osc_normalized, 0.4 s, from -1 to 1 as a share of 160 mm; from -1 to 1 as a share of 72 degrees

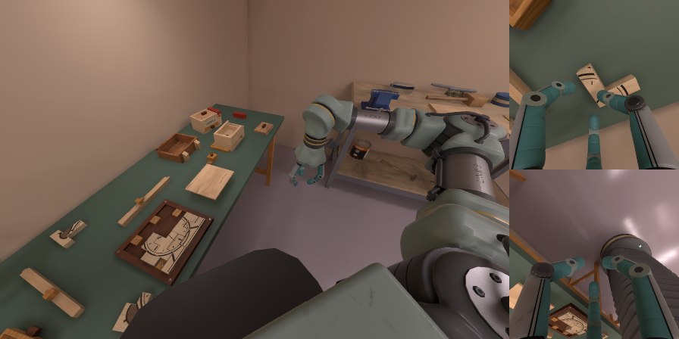R 405 -345 171, 0 0 -100, -93 37 0, 39, tips 0 -25 146, 20 11 147, -30 17 147. L 429 651 51, 0 0 -100, -73 69 0, 46, tips 0 14 147, 35 -20 147, -34 -20 147. Base. Camera 100 -31 607, 66 -28 -70, -39 -92 0

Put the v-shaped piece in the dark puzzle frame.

[0.000, 0.000, 0.000, 0.000, 0.000, 0.000, 0.46, 0.000, 0.000, 0.000, 0.000, 0.000, 0.000, 0.000, 0.000, 0.000, 0.003, -0.012, 0.002, 0.000, 0.000, 0.000, 0.35, 0.000, 0.000, 0.000, 0.000, 0.000, 0.000, 0.000, 0.000, 0.000, 0.000, 0.000, 0.000]
